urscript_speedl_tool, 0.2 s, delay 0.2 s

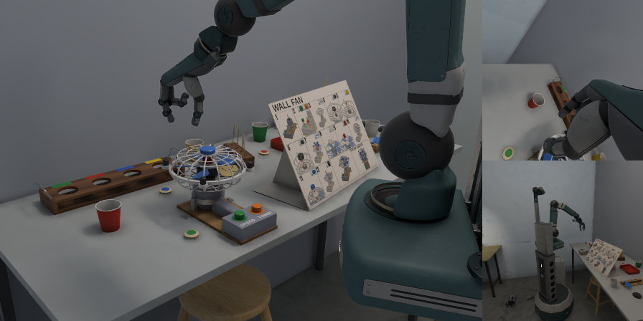R -114 282 940, 3 100 8, -93 0 37, 24, tips 15 19 124, 16 74 125, 6 43 75. Base. Camera 580, 1 37 93, 100 -2 0

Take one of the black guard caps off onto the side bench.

speedl(in_tool([-0.117, -0.003, 0.181, 0.03, 0.00, 0.32]), a=5)
rq_move(235)
set_thumb([-0.002, -0.013, 0.008])
set_index([-0.002, 0.019, 0.007])
set_middle([0.000, 0.000, 0.004])
set_base([0.000, 0.000, 0.00])
